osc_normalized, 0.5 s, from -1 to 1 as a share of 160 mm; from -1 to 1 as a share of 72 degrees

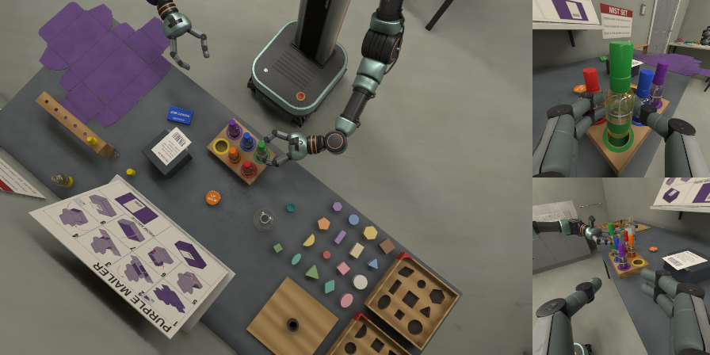R 550 -86 179, 33 89 -32, 93 -36 -7, 54, tips 0 -36 145, 12 35 146, -12 35 147. L 632 257 110, 62 -74 -27, -77 -64 -2, 31, tips 0 22 144, 12 -26 147, -12 -26 147. Base. Camera 860 446 1303, -13 -10 -99, -63 78 0

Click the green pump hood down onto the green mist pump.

[-0.013, -0.014, -0.002, 0.009, -0.044, 0.013, 0.14, 0.000, 0.000, 0.000, 0.000, 0.000, 0.000, 0.000, 0.000, 0.000, -0.002, 0.000, 0.000, 0.000, 0.000, 0.000, 0.76, 0.000, 0.000, 0.000, 0.000, 0.000, 0.000, 0.000, 0.000, 0.000, 0.000, 0.000, 0.000]
